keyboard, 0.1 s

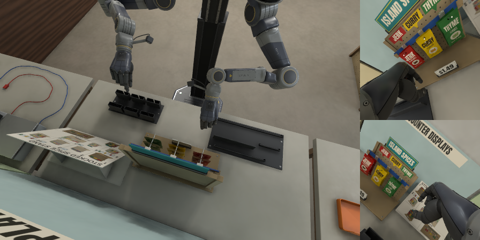R -216 577 443, -3 90 -43, -5 -43 -90, 15, tips 15 26 125, 15 67 125, 6 44 74, -10 40 66, -22 39 60. L 111 736 338, -2 98 -18, 19 18 96, 5, tips 15 -32 124, 16 -62 126, 6 -43 71, -10 -41 65, -21 -39 59. Base. Camera 874, 0 90 44, 100 0 0

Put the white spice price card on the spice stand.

L> d15 r15 w4 middle 0 0 1
